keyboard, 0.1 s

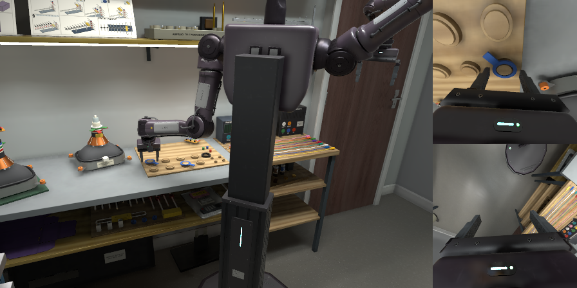R 617 155 1144, 0 100 0, -84 0 55, 110. L -325 624 1385, -7 94 33, -98 0 -22, 66. Base. Camera 661, 1 36 93, 100 -3 0

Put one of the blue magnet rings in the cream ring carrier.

L> f1 w1 x40
